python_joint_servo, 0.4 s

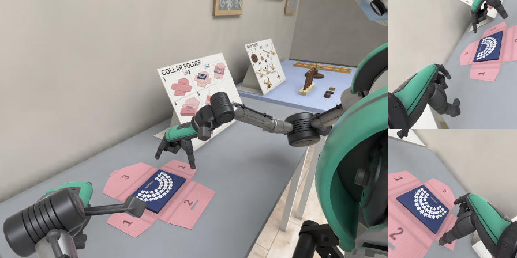R joints 46 20 -51 111 16 -83 37, 513 16 888, 13 1 -99, 93 34 13, 68, tips 15 -10 124, 15 102 125, 6 44 75, -10 40 66, -21 39 60. L joints 6 55 7 115 72 -57 -25, 506 310 906, 27 -6 -96, -76 60 -25, 38, tips 15 -11 114, 15 -83 115, 6 -44 74, -10 -40 66, -21 -39 60. Torso joints 235. Base. Camera 134 456 1289, 51 -73 -46, -81 -58 1
right.servo_j([0.808, 0.342, -0.888, 1.934, 0.279, -1.442, 0.652])
right.gripper.move(0.068)
right.move_thumb(0.015, -0.010, 0.124)
right.move_index(0.015, 0.102, 0.125)
right.move_middle(0.006, 0.044, 0.075)
right.move_ring(-0.010, 0.040, 0.066)
right.move_little(-0.021, 0.039, 0.060)
left.servo_j([0.098, 0.958, 0.128, 1.999, 1.263, -1.003, -0.440])
left.gripper.move(0.038)
left.move_thumb(0.015, -0.011, 0.114)
left.move_index(0.015, -0.083, 0.115)
left.move_middle(0.006, -0.044, 0.074)
left.move_ring(-0.010, -0.040, 0.066)
left.move_little(-0.021, -0.039, 0.060)
torso.move(0.235)
base.move(0.000, 0.000, 0.000)

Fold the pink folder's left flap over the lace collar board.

right.servo_j([0.812, 0.355, -0.877, 1.899, 0.422, -1.442, 0.541])
right.gripper.move(0.043)
right.move_thumb(0.015, 0.008, 0.119)
right.move_index(0.015, 0.083, 0.116)
left.servo_j([0.200, 0.906, -0.026, 1.984, 1.102, -0.972, -0.318])
left.move_thumb(0.014, -0.011, 0.113)
left.move_little(-0.021, -0.040, 0.059)
